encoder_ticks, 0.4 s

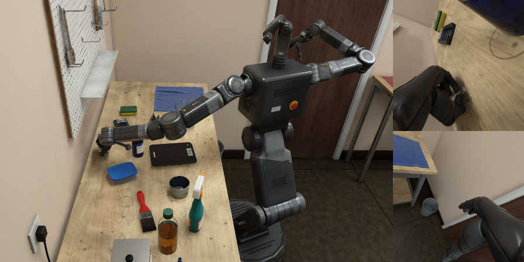R joints 58 99 -30 123 102 -74 13, 331 -376 476, 0 0 -100, 95 30 0, 96, tips 15 -12 123, 21 106 124, 4 106 125, -13 107 122, -28 104 102. L joints 136 112 -146 51 130 -49 -112, 229 786 151, 20 39 -90, -89 46 -1, 0, tips 18 -36 105, 19 -56 107, 7 -44 71, -10 -40 63, -21 -39 56. Torso joints 389. Base. Camera -1193 1006 1242, 74 -38 -56, -42 -90 5
2705,3172,1707,3449,3208,1203,2192,96,15,-12,123,21,106,124,4,106,125,-13,107,122,-28,104,102,3594,3320,392,2627,3528,1493,774,0,18,-36,105,19,-56,107,7,-44,71,-10,-40,63,-21,-39,56,389,0,0,2048

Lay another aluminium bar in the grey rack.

2706,3173,1707,3448,3209,1203,2191,96,15,-12,123,21,106,124,4,106,125,-13,107,122,-28,104,102,3504,3332,516,2693,3461,1478,847,0,18,-38,105,19,-53,107,7,-44,66,-9,-41,59,-21,-41,53,388,0,0,2048
